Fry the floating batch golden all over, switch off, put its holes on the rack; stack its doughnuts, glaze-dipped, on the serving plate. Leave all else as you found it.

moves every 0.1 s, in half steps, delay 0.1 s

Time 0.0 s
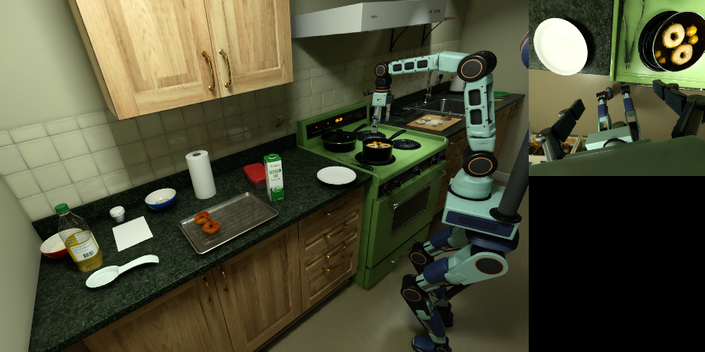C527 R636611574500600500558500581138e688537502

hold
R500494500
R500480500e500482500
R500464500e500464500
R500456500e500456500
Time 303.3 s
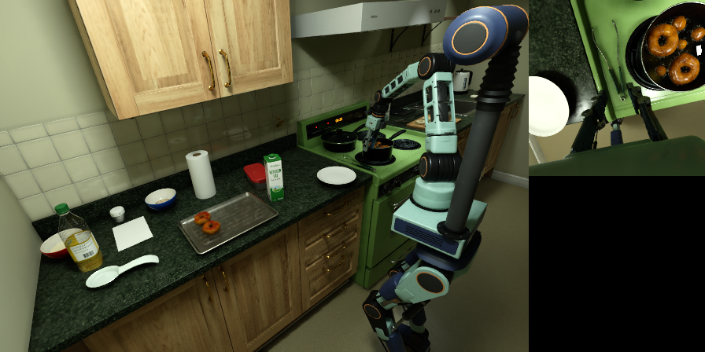C527 R635644595488598517583500556046e654535506

hold
hold
hold
hold
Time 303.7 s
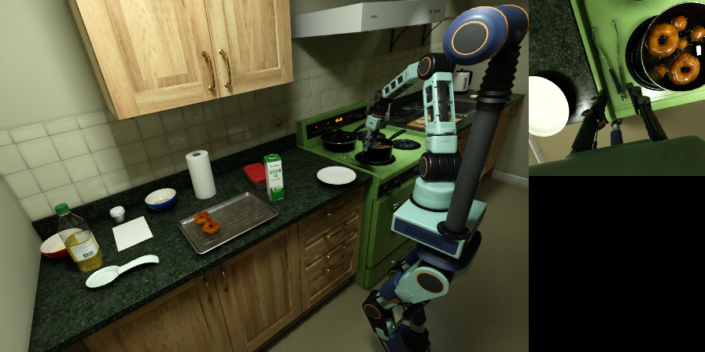C527 R635644595488598517583500556046e654535506

hold
hold
hold
hold
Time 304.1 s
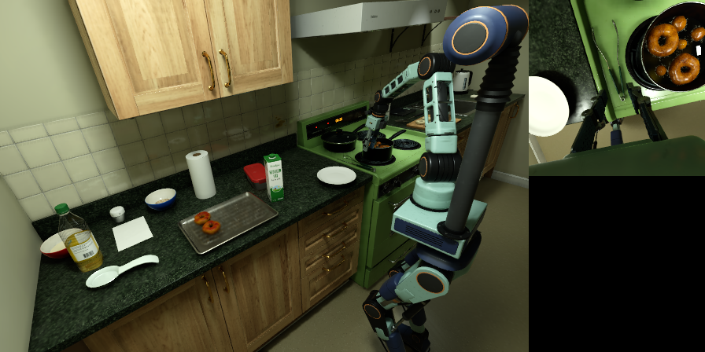C527 R635644595488598517583500556046e654535506

hold
hold
hold
hold
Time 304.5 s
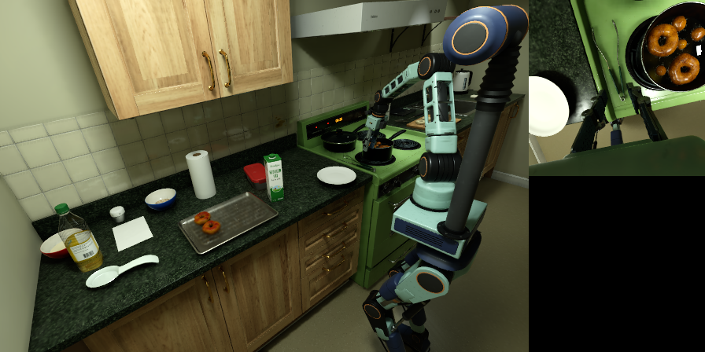C527 R635644595488598517583500556046e654535506

hold
hold
hold
hold
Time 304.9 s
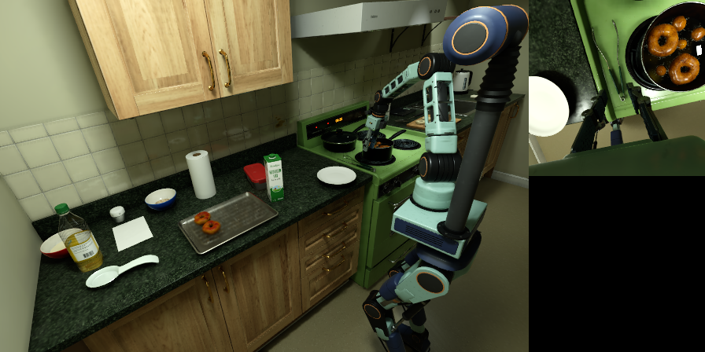C527 R635644595488598517583500556046e654535506

hold
hold
hold
hold
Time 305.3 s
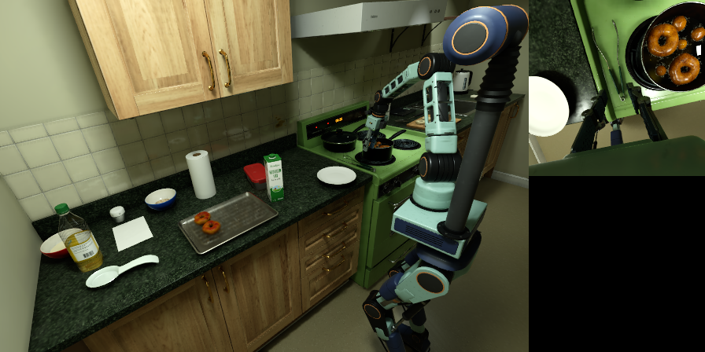C527 R635644595488598517583500556046e654535506

hold
hold
hold
hold
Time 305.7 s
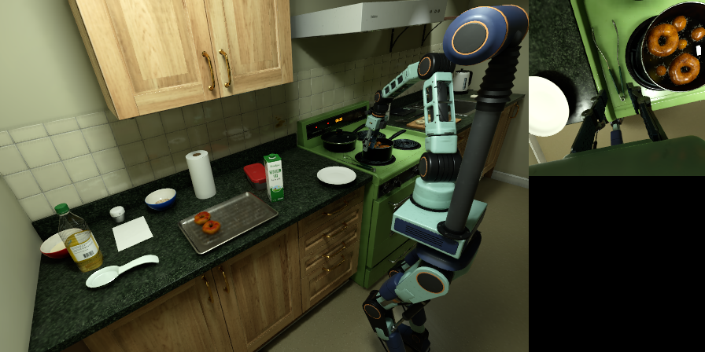C527 R635644595488598517583500556046e654535506

hold
hold
hold
hold
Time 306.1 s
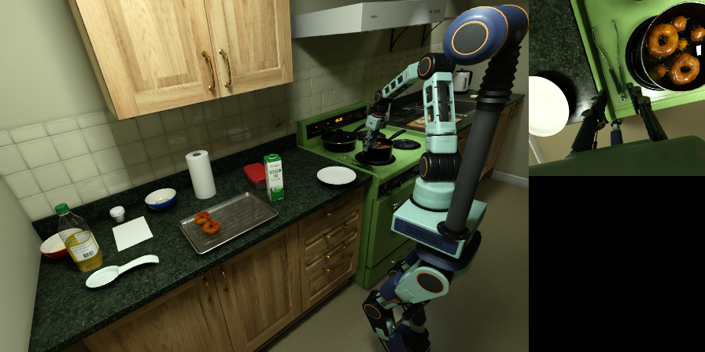C527 R635644595488598517583500556046e654535506

hold
hold
hold
hold
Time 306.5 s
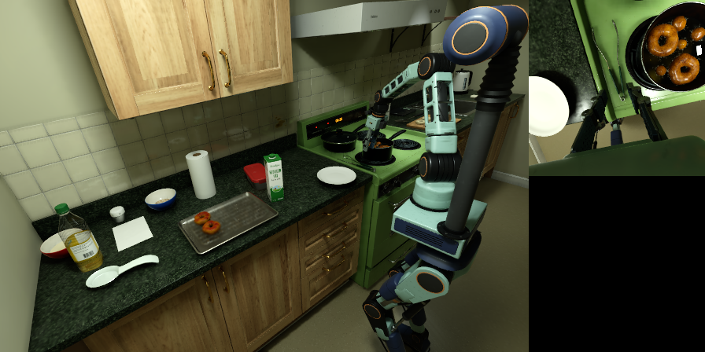C527 R635644595488598517583500556046e654535506

hold
hold
hold
hold
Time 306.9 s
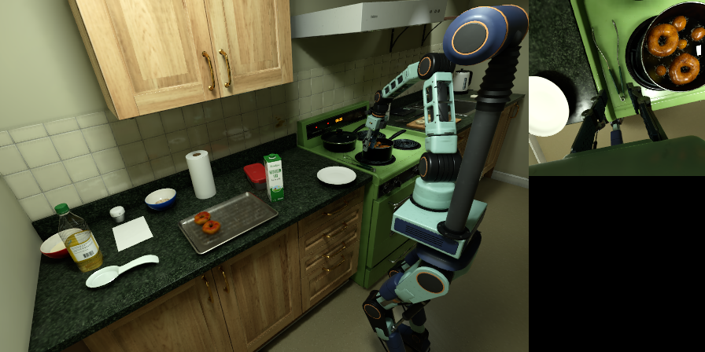C527 R635644595488598517583500556046e654535506

hold
hold
hold
hold
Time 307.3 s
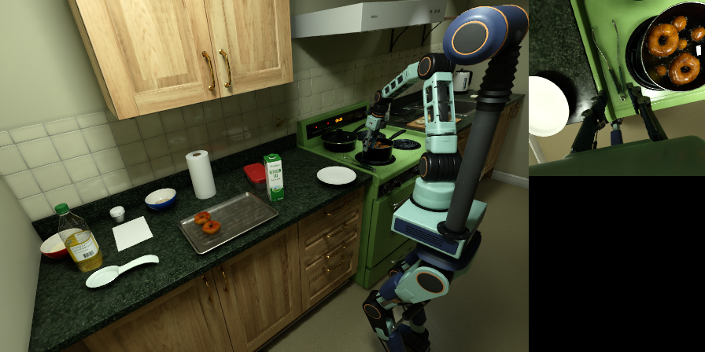C527 R635644595488598517583500556046e654535506

hold
hold
hold
hold
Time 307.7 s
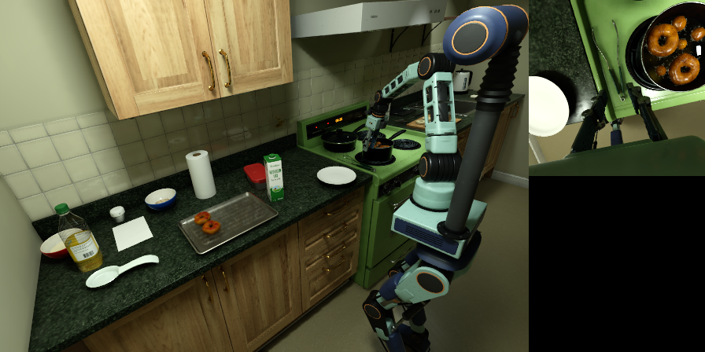C527 R635644595488598517583500556046e654535506

hold
hold
hold
hold
